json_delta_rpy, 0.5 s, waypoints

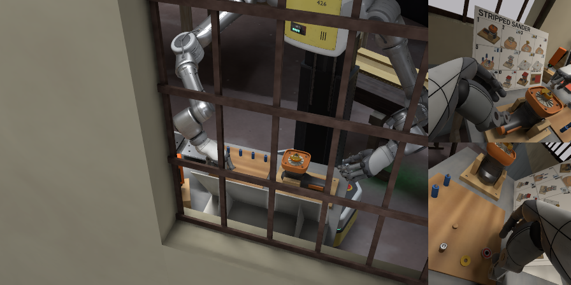R 670 -47 49, 0 2 -100, -8 100 2, 18, tips 16 27 122, 18 74 124, 7 47 80, -11 43 71. L 494 344 147, 7 -82 -57, -100 -8 0, 27, tips 15 -29 134, 24 -72 136, 6 -72 135, -11 -73 131. Base. Camera 1701 728 1358, -59 -45 -67, -58 81 -4

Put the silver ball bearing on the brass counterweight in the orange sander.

{"right": {"position": {"x": -0.3, "y": -0.1, "z": -45.9}, "rotation": {"roll": -0.3, "pitch": -0.2, "yaw": 0.0}, "thumb": {"thumb_x": -0.1, "thumb_y": 0.0, "thumb_z": 0.0}, "middle": {"middle_x": 0.3, "middle_y": 0.1, "middle_z": 0.3}, "ring": {"ring_x": 0.0, "ring_y": 0.0, "ring_z": 0.1}}, "left": {"position": {"x": 0.3, "y": 0.0, "z": -0.1}, "thumb": {"thumb_x": 0.0, "thumb_y": -0.1, "thumb_z": -0.1}, "index": {"index_x": 0.0, "index_y": -0.5, "index_z": -0.4}, "middle": {"middle_x": 0.0, "middle_y": -0.3, "middle_z": -0.2}}}
